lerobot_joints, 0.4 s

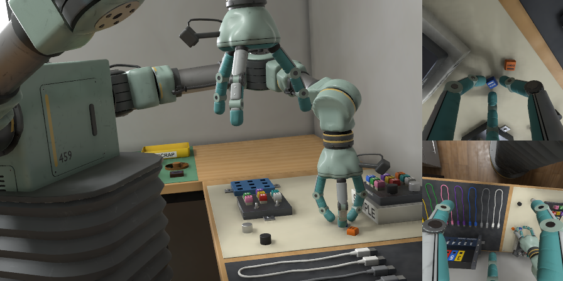R joints 116 14 -86 89 -108 124 125, 452 -18 286, 0 0 -100, 0 100 0, 142, tips 0 -82 147, 71 41 147, -71 41 147. L joints 97 40 -109 90 -111 90 -57, 544 247 20, 0 0 -100, 19 -98 0, 29, tips 0 22 146, 19 -11 146, -19 -11 147. Torso joints 279. Base. Camera 662 -716 374, -37 91 -18, 93 36 -9
{"right_j1.pos": 116.2, "right_j2.pos": 14.4, "right_j3.pos": -86.3, "right_j4.pos": 89.2, "right_j5.pos": -108.0, "right_j6.pos": 124.4, "right_j7.pos": 124.5, "right_grip.pos": 100, "right_thumb_x.pos": 0.0, "right_thumb_y.pos": -81.8, "right_thumb_z.pos": 146.7, "right_index_x.pos": 70.7, "right_index_y.pos": 40.8, "right_index_z.pos": 146.7, "right_middle_x.pos": -70.7, "right_middle_y.pos": 40.8, "right_middle_z.pos": 146.7, "left_j1.pos": 96.7, "left_j2.pos": 39.7, "left_j3.pos": -109.2, "left_j4.pos": 89.7, "left_j5.pos": -111.3, "left_j6.pos": 89.6, "left_j7.pos": -56.8, "left_grip.pos": 20, "left_thumb_x.pos": 0.0, "left_thumb_y.pos": 22.4, "left_thumb_z.pos": 146.2, "left_index_x.pos": 19.3, "left_index_y.pos": -11.2, "left_index_z.pos": 146.4, "left_middle_x.pos": -19.2, "left_middle_y.pos": -11.5, "left_middle_z.pos": 146.6, "t1.pos": 279.2, "forward.pos": 0.0, "left.pos": 0.0, "turn_left.pos": 0.0}

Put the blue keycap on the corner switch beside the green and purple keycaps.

{"right_j1.pos": 116.2, "right_j2.pos": 14.4, "right_j3.pos": -86.3, "right_j4.pos": 89.2, "right_j5.pos": -108.0, "right_j6.pos": 124.4, "right_j7.pos": 124.5, "right_grip.pos": 100, "right_thumb_x.pos": 0.0, "right_thumb_y.pos": -81.8, "right_thumb_z.pos": 146.7, "right_index_x.pos": 70.7, "right_index_y.pos": 40.8, "right_index_z.pos": 146.8, "right_middle_x.pos": -70.7, "right_middle_y.pos": 40.8, "right_middle_z.pos": 146.8, "left_j1.pos": 96.2, "left_j2.pos": 39.9, "left_j3.pos": -109.0, "left_j4.pos": 89.8, "left_j5.pos": -111.4, "left_j6.pos": 89.0, "left_j7.pos": -56.6, "left_grip.pos": 14, "left_thumb_x.pos": 0.0, "left_thumb_y.pos": 18.4, "left_thumb_z.pos": 146.2, "left_index_x.pos": 15.3, "left_index_y.pos": -9.2, "left_index_z.pos": 146.4, "left_middle_x.pos": -15.2, "left_middle_y.pos": -8.5, "left_middle_z.pos": 146.6, "t1.pos": 279.2, "forward.pos": -0.1, "left.pos": 0.1, "turn_left.pos": 0.0}
